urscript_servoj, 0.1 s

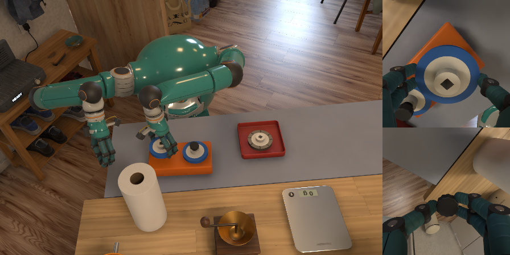R joints 131 96 -61 115 -85 99 -164, 508 -319 1042, 46 -8 -89, 76 56 34, 22, tips 0 -20 145, 12 19 146, -12 19 146. L joints 152 24 -81 64 -62 99 -74, 473 -119 1013, 0 0 -100, -85 -52 0, 84, tips 0 53 146, 12 -48 147, -12 -48 147. Torso joints 318. Base. Camera 1276 -93 1980, -66 7 -75, 20 98 -9
servoj([2.2789, 1.6830, -1.0649, 2.0107, -1.4815, 1.7241, -2.8560]) # right
rq_move(211) # right
set_thumb([0.000, -0.020, 0.145]) # right
set_index([0.012, 0.019, 0.146]) # right
set_middle([-0.012, 0.019, 0.146]) # right
servoj([2.6449, 0.4141, -1.4162, 1.1084, -1.0785, 1.7360, -1.2888]) # left
rq_move(86) # left
set_thumb([0.000, 0.053, 0.146]) # left
set_index([0.012, -0.048, 0.147]) # left
set_middle([-0.012, -0.048, 0.147]) # left
set_torso([0.318])
set_base([0.000, 0.000, 0.0000])

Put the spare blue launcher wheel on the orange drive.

rq_move(241) # right
set_thumb([0.000, 0.001, 0.136]) # right
set_index([0.012, 0.002, 0.139]) # right
set_middle([-0.012, 0.003, 0.140]) # right
servoj([2.6432, 0.4204, -1.4144, 1.1231, -1.0810, 1.7262, -1.2826]) # left
rq_move(116) # left
set_thumb([0.000, 0.026, 0.143]) # left
set_index([0.012, -0.026, 0.145]) # left
set_middle([-0.012, -0.027, 0.145]) # left
set_base([0.000, 0.000, -0.0001])
